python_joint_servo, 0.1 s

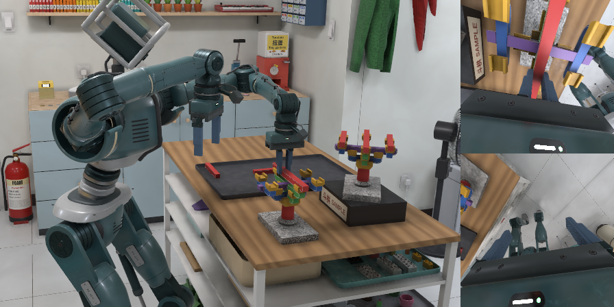R joints 128 45 -99 110 -59 98 -115, 378 -175 1143, 0 0 -100, 0 -100 0, 110. L joints 104 38 -104 93 100 -84 0, 496 177 982, 0 0 -100, -80 -60 -1, 17. Torso joints 384. Base. Camera 885 -1493 1551, -31 91 -29, 95 33 2
right.servo_j([2.234, 0.788, -1.736, 1.917, -1.030, 1.706, -2.015])
right.gripper.move(0.110)
left.servo_j([1.810, 0.659, -1.810, 1.619, 1.751, -1.473, 0.003])
left.gripper.move(0.017)
torso.move(0.384)
base.move(0.000, 0.000, 0.000)

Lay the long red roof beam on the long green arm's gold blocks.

left.servo_j([1.807, 0.657, -1.809, 1.612, 1.757, -1.476, -0.003])
left.gripper.move(0.027)
